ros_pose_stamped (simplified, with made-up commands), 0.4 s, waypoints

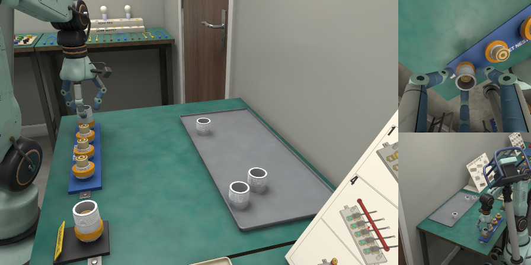R 149 212 78, -1 0 -100, -91 -42 1, 49, tips 0 -33 147, 29 16 147, -28 16 147. Base. Camera 237 -691 444, 23 86 -46, 97 -26 0
pose: {position: {x: 0.1490, y: 0.2123, z: 0.0777}, orientation: {x: 0.842, y: -0.540, z: -0.002, w: 0.002}}
gripper: {position: 0.0492}
thumb: {thumb_x: 0.0000, thumb_y: -0.0326, thumb_z: 0.1465}
index: {index_x: 0.0285, index_y: 0.0161, index_z: 0.1466}
middle: {middle_x: -0.0282, middle_y: 0.0162, middle_z: 0.1468}
base: {forward: 0.0000, left: 0.0000, turn_left: 0.000}

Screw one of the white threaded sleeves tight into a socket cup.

pose: {position: {x: 0.1489, y: 0.2125, z: 0.0777}, orientation: {x: 0.848, y: -0.530, z: -0.002, w: 0.002}}
gripper: {position: 0.0395}
thumb: {thumb_x: 0.0000, thumb_y: -0.0276, thumb_z: 0.1465}
index: {index_x: 0.0235, index_y: 0.0141, index_z: 0.1466}
middle: {middle_x: -0.0232, middle_y: 0.0132, middle_z: 0.1468}
base: {forward: -0.0001, left: 0.0001, turn_left: 0.000}
